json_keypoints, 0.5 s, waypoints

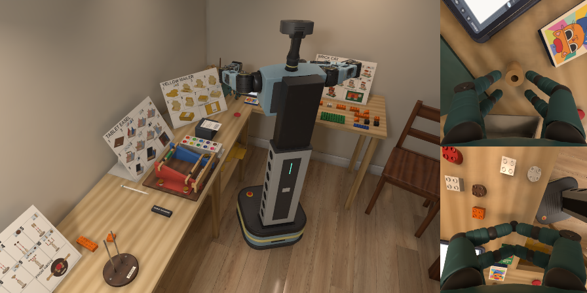R 387 -215 121, 0 0 -100, -95 30 0, 4, tips 19 -9 109, 19 11 109, -19 6 107, -19 -7 107. L 598 157 43, -1 0 -100, -89 -46 0, 37, tips 19 26 131, 19 -27 131, -19 -27 131, -19 27 131. Base. Camera -1366 637 1212, 76 -14 -64, -18 -98 1
{"right": {"points": [387.0, -214.8, 241.1, 398.1, -218.4, 121.1, 375.5, -211.3, 121.1], "thumb": [18.6, -9.2, 109.0], "index": [18.6, 10.7, 109.3], "middle": [-18.6, 6.3, 107.4], "ring": [-18.6, -6.5, 107.3]}, "left": {"points": [598.7, 156.7, 163.2, 572.5, 144.0, 43.3, 623.4, 170.3, 43.1], "thumb": [18.6, 26.3, 131.0], "index": [18.6, -27.1, 131.3], "middle": [-18.6, -27.1, 131.4], "ring": [-18.6, 27.3, 131.1]}, "base": [0.0, 0.0, 0.000]}

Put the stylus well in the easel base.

{"right": {"points": [386.8, -215.4, 241.1, 396.3, -217.8, 121.1, 377.2, -211.9, 121.1], "thumb": [18.6, -6.1, 106.8], "index": [18.6, 5.7, 106.2], "middle": [-18.6, 4.6, 106.0], "ring": [-18.6, -4.8, 105.9]}, "left": {"points": [598.4, 157.1, 161.1, 580.8, 148.7, 41.1, 615.3, 166.5, 41.1], "thumb": [18.6, 16.7, 131.0], "index": [18.6, -18.2, 131.3], "middle": [-18.6, -15.8, 131.4], "ring": [-18.6, 18.0, 131.0]}, "base": [-0.1, 0.0, 0.000]}
